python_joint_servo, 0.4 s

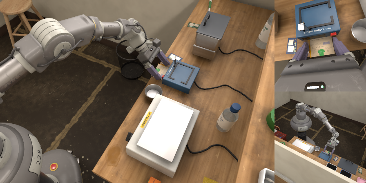R joints -24 70 8 51 -61 59 -76, 729 190 18, 49 -49 -72, -71 -70 0, 82. Torso joints 45. Camera 450 -373 715, 16 56 -81, 96 -30 -1
arm.servo_j([-0.410, 1.226, 0.144, 0.891, -1.060, 1.037, -1.328])
arm.gripper.move(0.082)
torso.move(0.045)

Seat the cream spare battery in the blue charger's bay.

arm.servo_j([-0.435, 1.147, 0.150, 0.958, -1.048, 1.068, -1.317])
arm.gripper.move(0.076)
